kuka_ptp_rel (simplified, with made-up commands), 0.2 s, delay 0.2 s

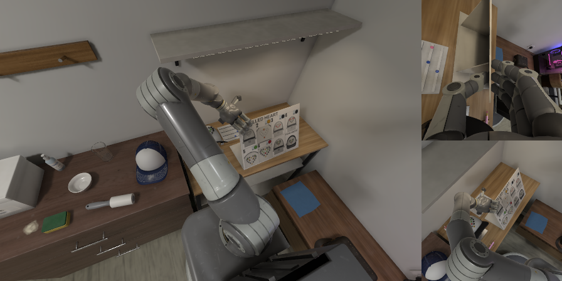R joints -24 53 -48 100 -26 65 144, 500 -273 1023, -40 -60 -69, -87 1 49, 0, tips 0 -16 175, 30 6 177, 0 7 178, -30 7 178. Torso joints 848. Camera 9 129 1709, 56 -23 -80, -38 -93 0

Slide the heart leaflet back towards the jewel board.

PTP_REL {A1 0.02, A2 0.11, A3 0.06, A4 -0.12, A5 0.04, A6 0.05, A7 0.02}
